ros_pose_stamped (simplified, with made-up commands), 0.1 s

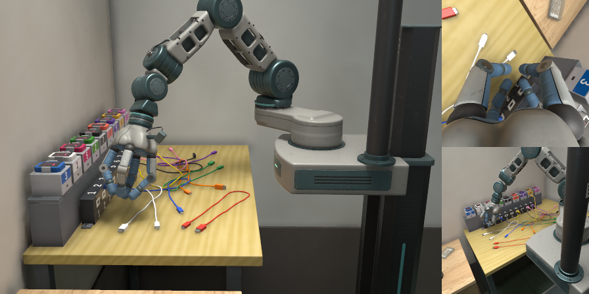R 548 234 80, 19 45 -87, 98 -5 19, 28, tips 0 -24 157, 23 0 157, 0 23 157, -24 0 158. Base. Camera 267 1257 479, 5 -96 -27, -100 -5 0
pose: {position: {x: 0.5475, y: 0.2342, z: 0.0802}, orientation: {x: -0.685, y: -0.683, z: -0.234, w: 0.094}}
gripper: {position: 0.0283}
thumb: {thumb_x: 0.0000, thumb_y: -0.0238, thumb_z: 0.1575}
index: {index_x: 0.0232, index_y: 0.0000, index_z: 0.1574}
middle: {middle_x: 0.0000, middle_y: 0.0235, middle_z: 0.1573}
ring: {ring_x: -0.0237, ring_y: 0.0000, ring_z: 0.1575}
base: {forward: 0.0000, left: 0.0000, turn_left: 0.000}

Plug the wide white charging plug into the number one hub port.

pose: {position: {x: 0.5484, y: 0.2385, z: 0.0783}, orientation: {x: -0.680, y: -0.685, z: -0.242, w: 0.098}}
gripper: {position: 0.0284}
thumb: {thumb_x: 0.0000, thumb_y: -0.0239, thumb_z: 0.1575}
index: {index_x: 0.0234, index_y: 0.0000, index_z: 0.1573}
middle: {middle_x: 0.0000, middle_y: 0.0236, middle_z: 0.1572}
